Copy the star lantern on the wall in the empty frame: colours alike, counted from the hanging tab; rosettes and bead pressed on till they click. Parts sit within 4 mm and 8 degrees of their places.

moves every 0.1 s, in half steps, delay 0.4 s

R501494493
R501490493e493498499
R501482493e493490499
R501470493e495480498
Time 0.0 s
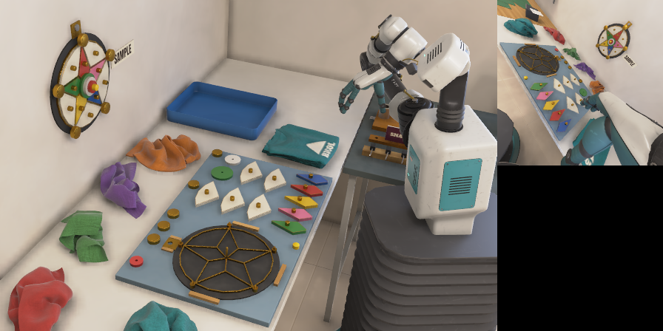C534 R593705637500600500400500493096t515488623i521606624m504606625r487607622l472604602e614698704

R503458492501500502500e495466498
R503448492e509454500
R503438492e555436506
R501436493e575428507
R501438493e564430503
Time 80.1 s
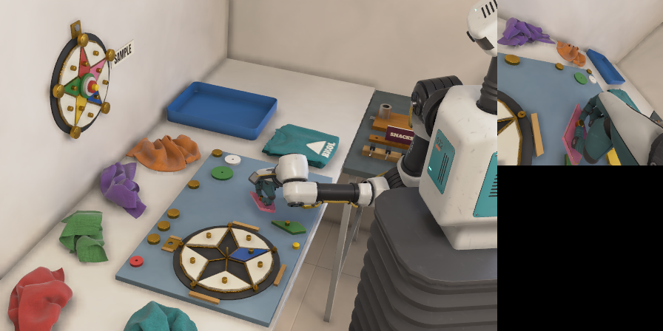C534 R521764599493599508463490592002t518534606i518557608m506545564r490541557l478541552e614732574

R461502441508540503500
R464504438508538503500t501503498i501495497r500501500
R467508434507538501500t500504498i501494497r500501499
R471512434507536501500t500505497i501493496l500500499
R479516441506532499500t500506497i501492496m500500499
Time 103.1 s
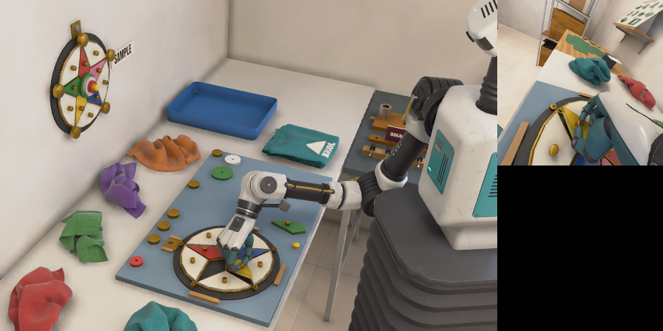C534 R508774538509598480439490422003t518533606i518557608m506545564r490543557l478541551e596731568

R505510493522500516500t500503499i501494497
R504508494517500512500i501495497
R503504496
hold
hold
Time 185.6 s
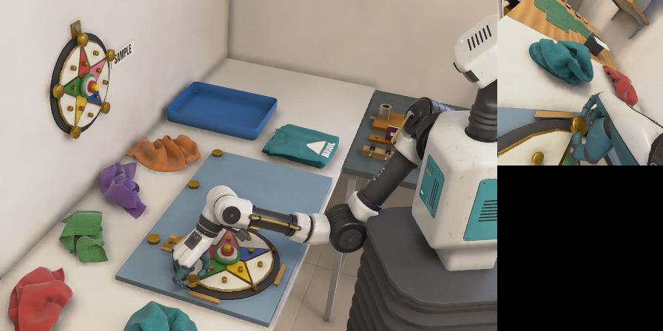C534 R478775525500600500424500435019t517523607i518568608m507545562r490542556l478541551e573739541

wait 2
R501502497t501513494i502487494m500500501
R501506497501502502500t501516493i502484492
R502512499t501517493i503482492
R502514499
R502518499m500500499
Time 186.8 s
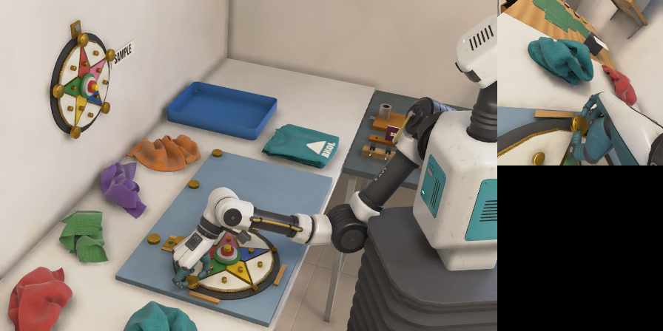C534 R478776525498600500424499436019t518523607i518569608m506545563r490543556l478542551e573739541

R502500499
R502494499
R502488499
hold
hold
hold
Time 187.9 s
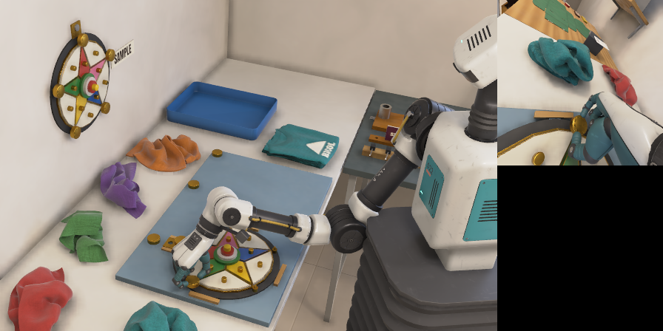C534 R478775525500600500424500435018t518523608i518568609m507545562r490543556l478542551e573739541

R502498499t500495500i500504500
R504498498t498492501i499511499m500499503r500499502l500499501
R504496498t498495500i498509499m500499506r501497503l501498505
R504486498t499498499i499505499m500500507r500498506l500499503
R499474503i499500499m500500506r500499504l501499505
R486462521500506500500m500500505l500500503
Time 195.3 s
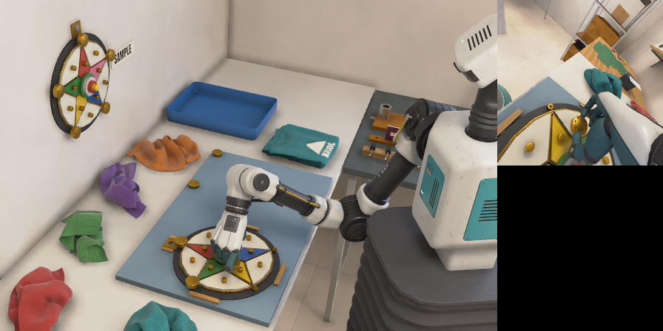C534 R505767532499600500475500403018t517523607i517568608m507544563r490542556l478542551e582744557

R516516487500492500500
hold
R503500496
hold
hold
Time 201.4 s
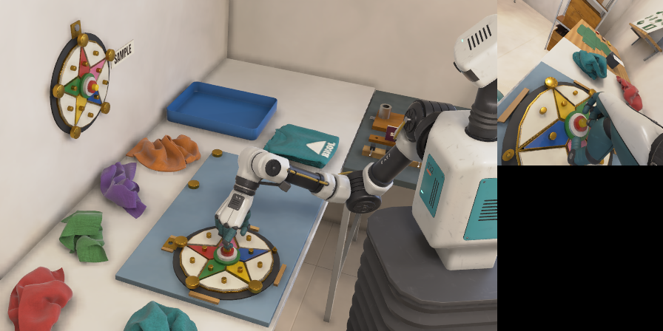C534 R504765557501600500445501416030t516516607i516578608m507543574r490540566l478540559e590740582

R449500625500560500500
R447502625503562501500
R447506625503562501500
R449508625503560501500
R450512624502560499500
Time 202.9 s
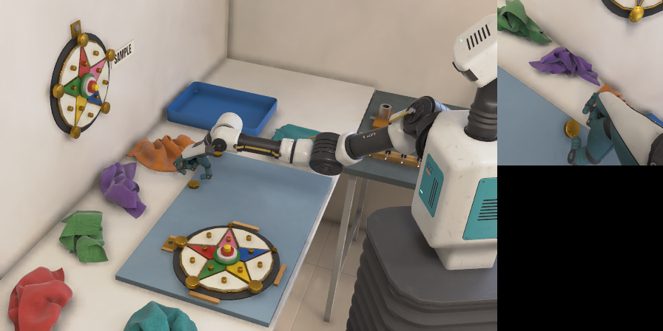C534 R470773637500600499405501532030t516516607i516578608m507543574r490540566l479539560e566719595

R503498496
hold
hold
hold
hold
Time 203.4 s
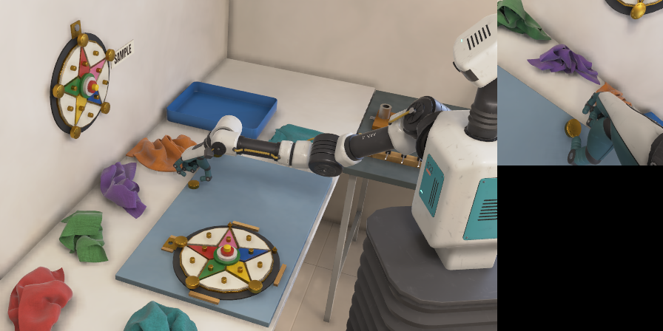C534 R470774637500600500406500533030t516516607i516578608m507543574r490540566l479539560e565719594

R504494498
R505492497
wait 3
R504512498
R504526496500502500500
R504528496
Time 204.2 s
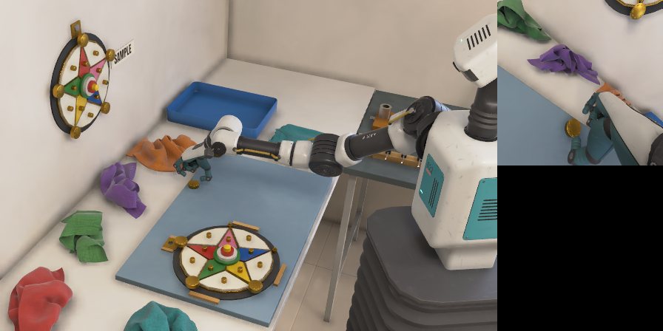C534 R470774637500600500406500533030t516516607i516578608m507543574r490540566l479539560e566719594

R503518496
R502506499
R504502498
hold
hold
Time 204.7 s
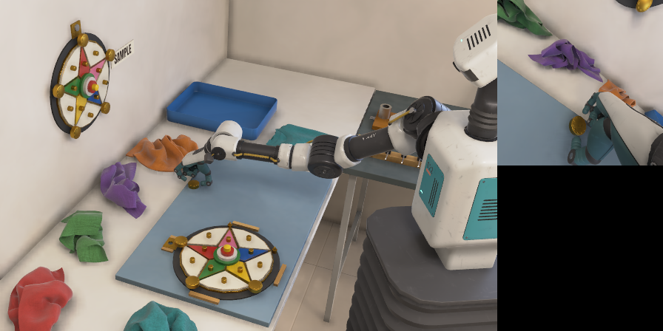C534 R470779636500600500406500534030t516516607i516578608m507543574r490540566l479539560e565720593

hold
Rt501504499i501495500
Rt501505499
Rt501505500i501495500
Rt500504500i500495500
Ri500495500
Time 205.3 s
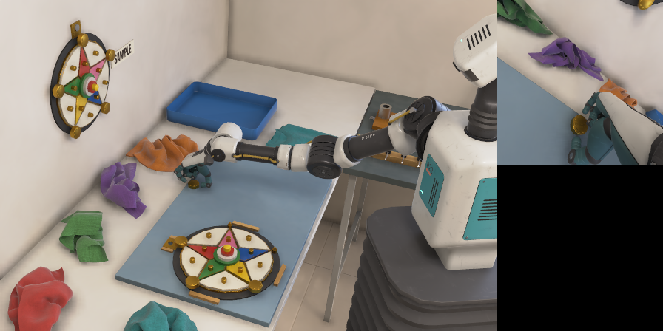C534 R470780637500600500406500534029t516516607i516577608m507543574r490540566l479539560e564720592

Ri500495500
Rt500497500i500499500
Rt500501499i501497498m500500499r500500499l500500499
Rt500505498i501495497m500500497r500500497l500500497
Rt500508498i501493497l501500497
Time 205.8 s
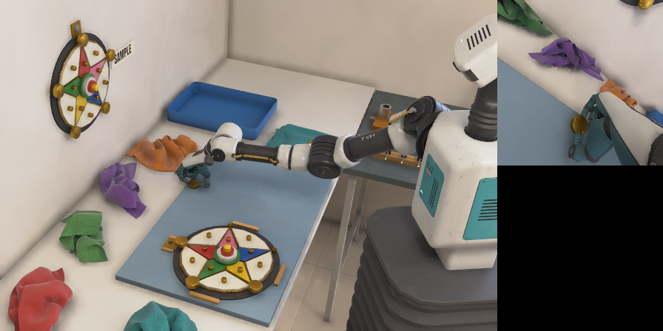C534 R470780637500600500406500534019t517522606i517569608m507543574r490540566l479539560e564720592

R503494496m500500497r500500497
R503486496t501508498i502491498m500500497r500500497l501501497
R505476493m500500497
R513460482500502500500m500500497r500500497l500500498
R523450466500504500500m500500497r500500497l500500498
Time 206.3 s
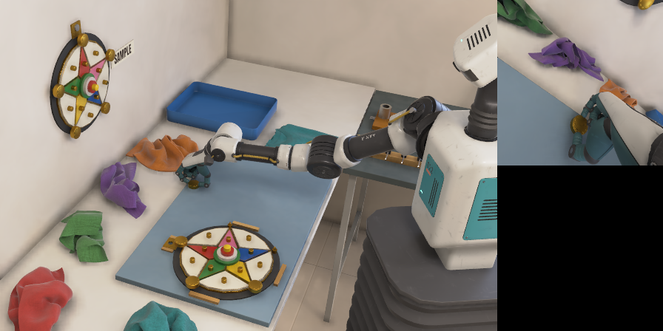C534 R470780636500600500406500534018t516523606i517568607m507543571r490540563l479539557e564720592

R537446441500506500500
R549450419500508500500m500500497r500501498l500501498
R557462404500510500500
R560472398500512500500
R563482394497512499500m500501498r499501499l500501499
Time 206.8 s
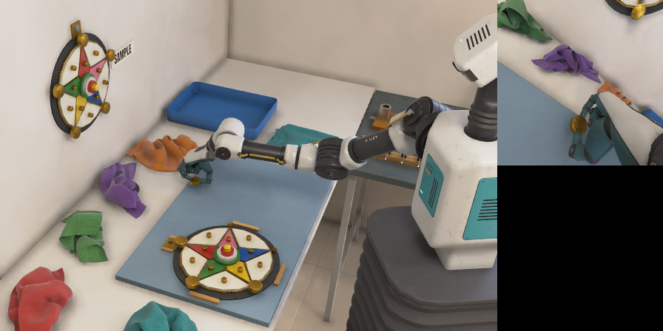C534 R473773632500600500406500535018t517523607i518568608m507543567r490540559l479540553e570722595

R562490392497512499500
R562500392499512498500
R561508395499512498500m500501500r500501499
R554516408499510498500
R543524425499508498500
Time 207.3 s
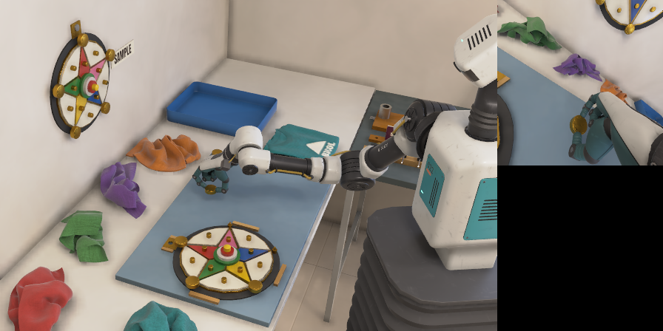C534 R487766610499600500410499543018t517523607i518568608m507544563r490541557l478541551e587732596

R528526450499506498500
R516526470
R507516487
hold
hold
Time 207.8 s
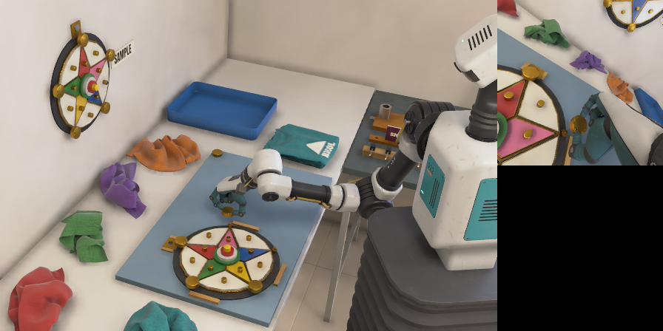C534 R499769588500600500414500551018t517523607i518568608m507545563r490542556l478541551e598743580

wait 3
R498498496
hold
R499498498
hold
hold
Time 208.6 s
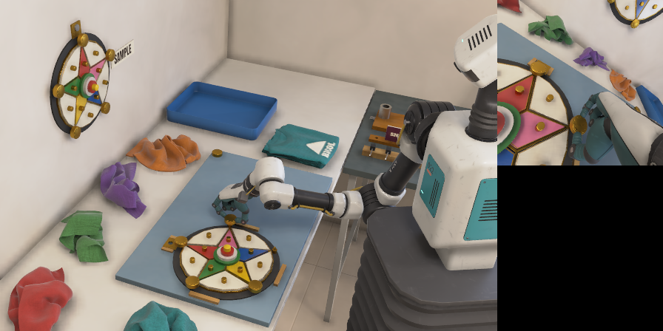C534 R501772586500600500414500552018t517523607i518568608m507545563r490542556l478541551e600745575

R502500499500502500500
R502502499
R501504497
R501504497
R501502497t502508496i500491496r500501499
R502502499
R502502499
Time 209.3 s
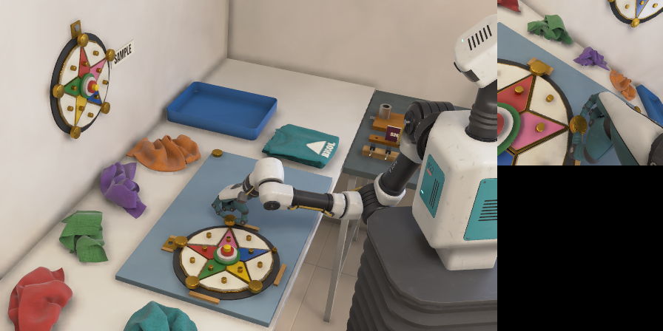C534 R501773586500600500415500552018t517523607i518568608m507545563r490542556l478541551e600745575

hold
R499500498
hold
hold
hold
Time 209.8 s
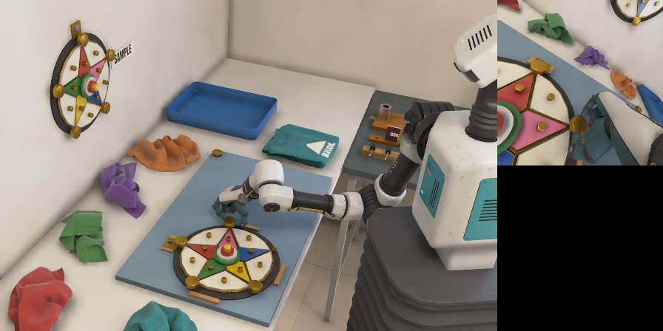C534 R501775586500600500415500552019t518523607i517568608m507545563r490543556l478541551e600745575

R501502497t500512495i502487495r500500501
R501506497503500501500t501515494i503484493
R501512497t501517493i503482492
R501514497r500500499
R502520499
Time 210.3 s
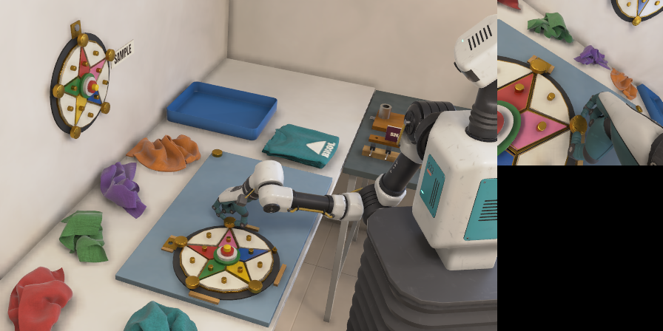C534 R501775586500600500415500552019t518523607i517568608m507545563r490543556l478541551e600745574

R502524499
R502524499
hold
hold
R500512500
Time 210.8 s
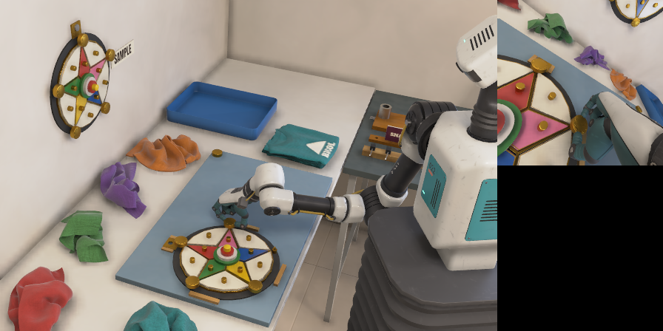C534 R500776586499600501415498552018t517523606i517568608m507545563r490543556l478541551e600746573

R500502500
R500494500
R502490499
R502488499
hold
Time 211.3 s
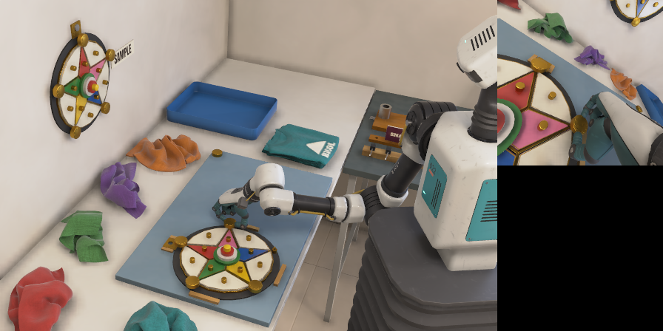C534 R501776586499600501415499552019t516523606i517568608m507545563r490543556l478541551e600746574

hold
hold
R501494497
R501496497t501509497i502491496
R501498497t501500500i500499500
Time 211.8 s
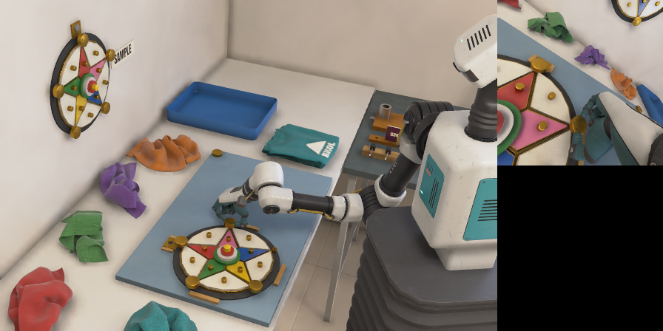C534 R501775586500600501415500552018t517523608i517567609m507545563r490543556l478541551e600746574

R501498497t500498500i500502500
R501498497t499495500i499504500
R502498499t499492501i499511499m500499503r500499502l500499501
R502498499t499495500i499509499m500499507r500497503l501497503
R502490499t499498499i499505499m500498507r500498506l501498505
R502482499m500500506r500499504
R499464503t500501499i500499500m500500505l500500502
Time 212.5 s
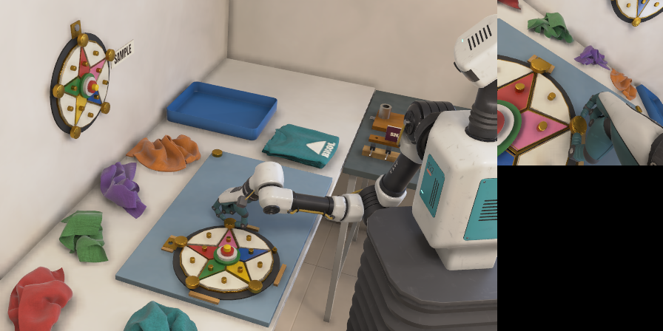C534 R500775586500600501415499552022t517521608i517570609m507545563r490543556l478541551e600746574

R497444508r500500502l500500502
R494430523
R493430544r500500502
R491450554r500500502l500500502
R491476549r500500502
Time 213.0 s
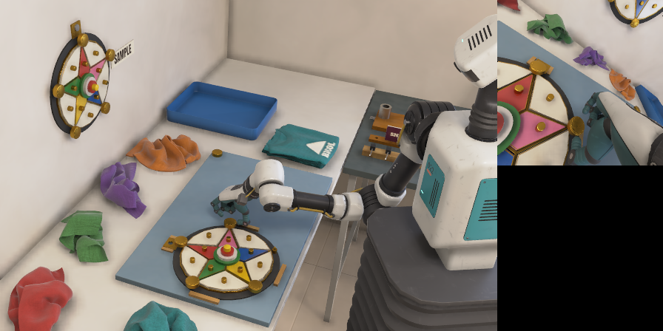C534 R501773586500600501415499552030t515516607i516578608m507544572r490540561l479539556e600745575

R494496532r500500502
hold
Rl501500501
hold
hold
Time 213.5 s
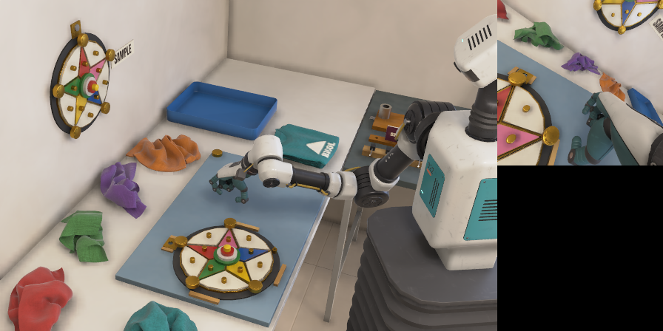C534 R499760596500600501415500552029t516517607i516577608m507544574r490540565l478539559e596739589

hold
hold
Re498502510
R501496497e496508515
R501494497e494514519
Re491518522
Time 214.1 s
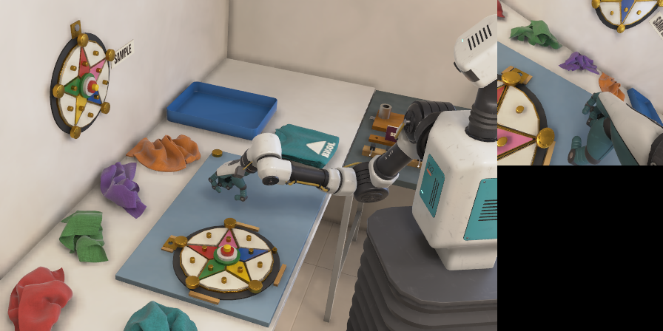C534 R498761598500600501415500552029t516517607i516577608m507544574r490540566l479539560e596738591

Re488520526
Re485522528
Re484522530
Re485522532
R499494498e485520537
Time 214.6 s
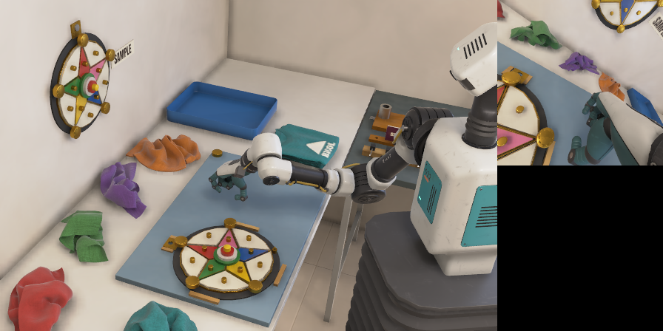C534 R498761598500600501415499552029t516517607i516577608m507544574r490540566l479539560e595740593

Re483518538
Re484514539
R501496497e491506527
Re491506531
Re489510539
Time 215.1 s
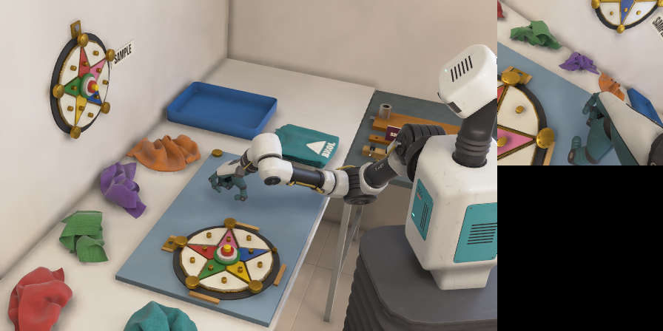C534 R498761598500600501415499552029t516517607i516577608m507544574r490540566l479539560e591747599

Re486506543
R499496498e489498539
Re493496530
hold
hold
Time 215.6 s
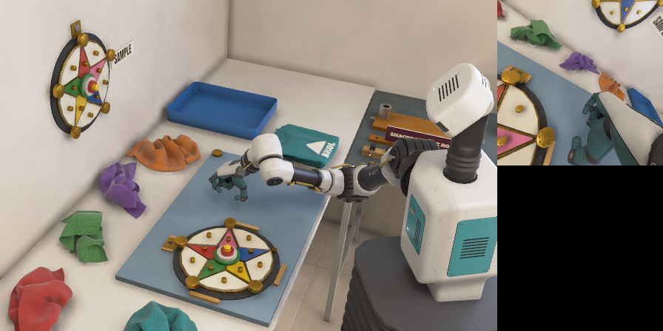C534 R498761598500600501415499552029t516517607i516577608m507544574r490540566l479539560e588750605

hold
hold
hold
hold
hold
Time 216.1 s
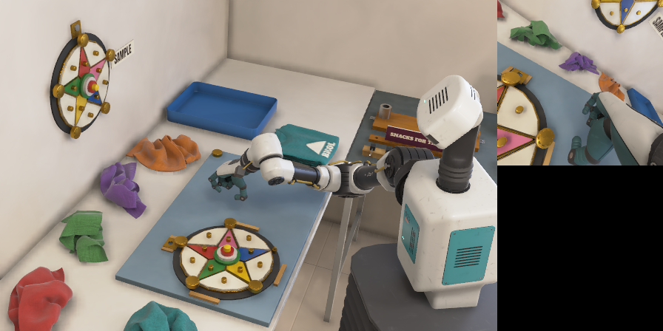C534 R498760598500600501415499552029t516517607i516577608m507544574r490540566l479539560e586751610

R497488504
R491480513
R477472534
R464474554500502500500
R452476582500504500500
R447480603
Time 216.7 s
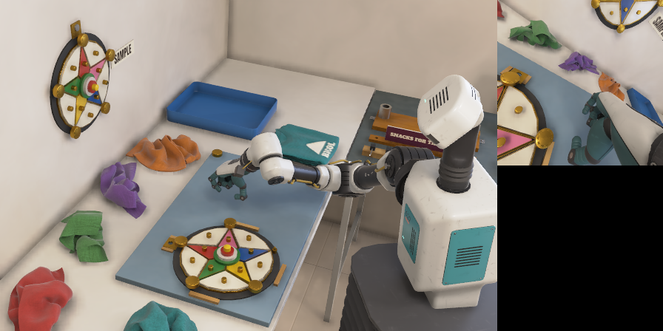C534 R498760599500600501415500552029t516517607i516577608m507544574r490540566l479539560e586750610

R450486617500504500500
R458492620501504502500
R467498624501506502500
R475500627
R486508628501504502500
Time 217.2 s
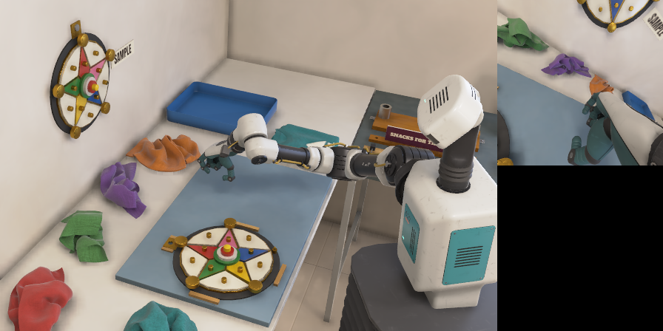C534 R488755617501600500416500554029t516517607i516577608m507544574r490540566l479539560e582740617

R496512630501504502500
R506520627501506502500
R514524625
R523536621503504501500
R528544613503504501500
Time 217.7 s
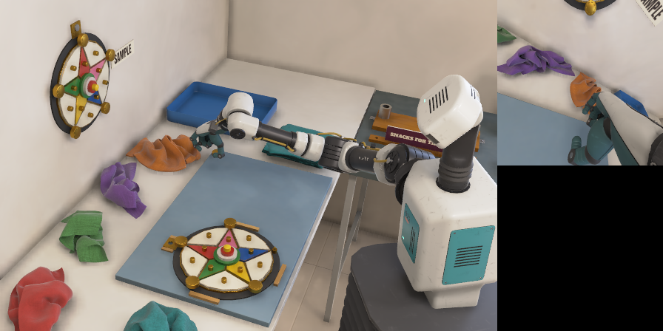C534 R480756647501600499418501557029t516517607i516577608m507544574r490540566l479539560e577734618

R528554591503504501500
R524556564
R514550533
R509538513
R504520500
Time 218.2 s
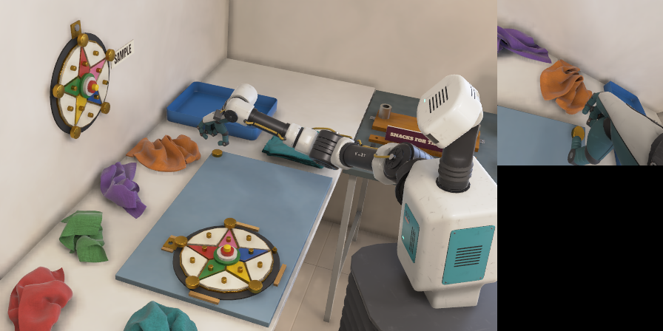C534 R484764677500600499420501560029t516517607i516577608m507544574r490540566l479539560e570729617

hold
hold
hold
hold
hold
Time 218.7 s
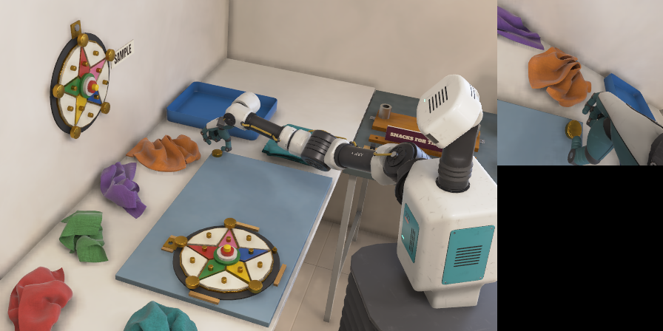C534 R486774684500600500420500560029t516517607i516577608m507544574r490540566l479539560e564728614

R508494494
R510494493
hold
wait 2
R504510496500502500500
R506524495
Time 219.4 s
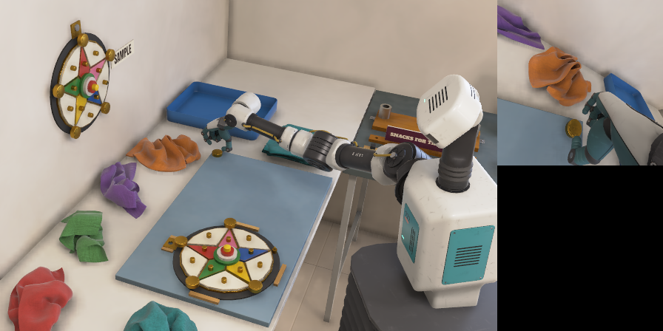C534 R486774684500600500420500560029t516517607i516577608m507544574r490540566l479539560e566729615

R508528494
R506518495
R504508496
R504502496
hold
hold
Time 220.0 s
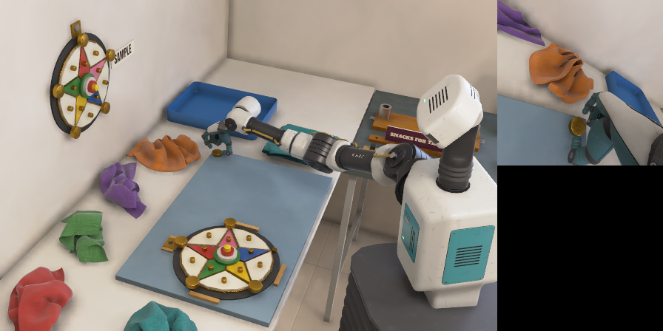C534 R487778683500600500421500561029t516517607i516577608m507544574r490540566l479539560e566730614

R504496496
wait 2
Rt501506500i501495500
hold
Ri501495500
Ri500495500
Ri500495500
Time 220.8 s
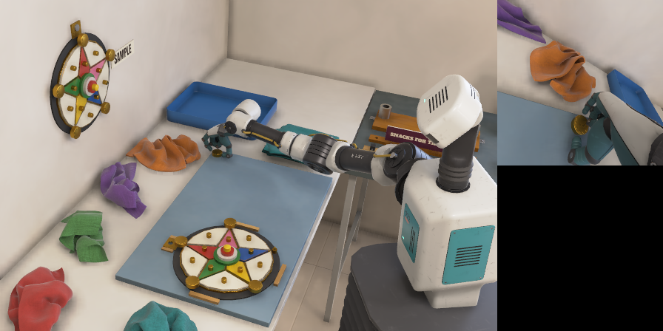C534 R487780683500600500421500561029t516517607i516577608m507544574r490540566l479539560e565731613

Rt500498500i500499500
Rt500500499i501498499r500500499l500500499
Rt500505498i501495497m500500497r500500497l500500498
Rt500508498i501493497l501500497
Rm500500497r500500497
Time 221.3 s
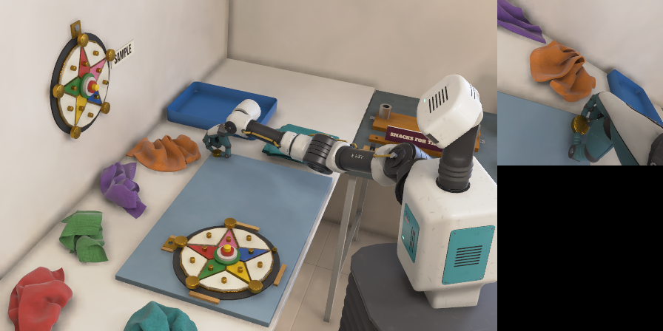C534 R487780683500600500421500561020t517522607i517569608m507544574r490540566l479539560e565731613

R504490496t501509498i501492498m500500497r500500497l501500497
R504482491500498500500m500500497r500500497
R502472481500492500500i501491497m500500497r500500497l500500498
R497466463501482502500m500500497r500500497l500500498
R493464445501474502500m500500497l500500498
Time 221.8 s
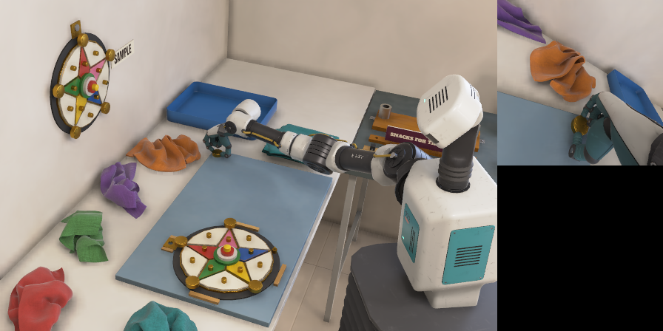C534 R487780683500600500421500561018t516523606i517568607m507544571r490540562l480539557e565731613

R490466427498464501500
R488468419498458501500m500500497r499501498l500501499
R491474415498456501500
R492478414500456500500
R493480416500456500500m500501499r500501499l500501499
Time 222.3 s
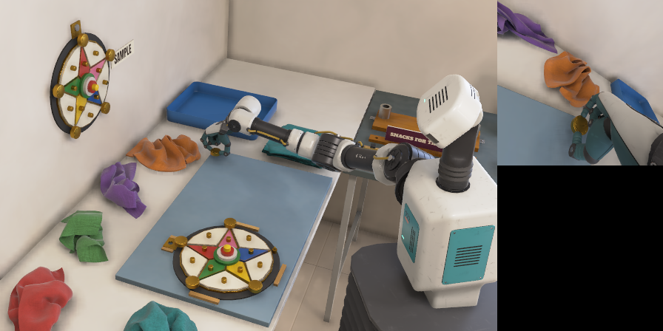C534 R485774676500600501414499550017t517524607i517568607m507544566r491540558l479539553e572731617

R496482417498456501500
R499484418497454499500
R502484420498456501500r500502499l500501499
R503486422498456501500
R506488423498456501500
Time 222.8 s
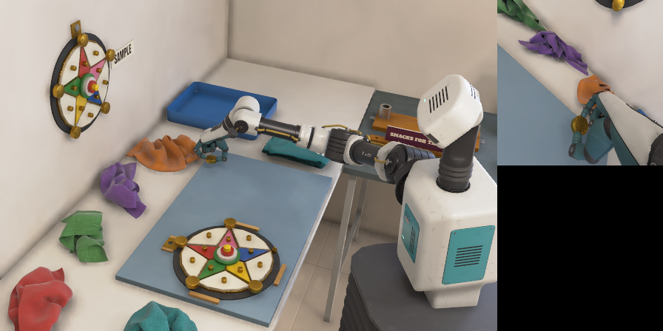C534 R483770656500600501401500516017t517524607i517568607m507544563r490541557l478540552e581729622

R509488424500456500500
R511490425500456500500
R514490426500456500500
R517490427497456499500
R519492427497456499500
